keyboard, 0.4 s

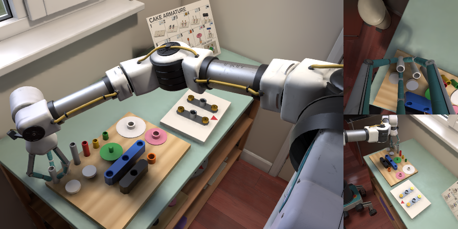R -321 775 518, 0 100 -1, 62 1 79, 16, tips 0 -15 198, 12 7 198, -12 7 198. Base. Camera 830, 5 69 73, 100 -7 0

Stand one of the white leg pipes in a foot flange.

> r62 x15
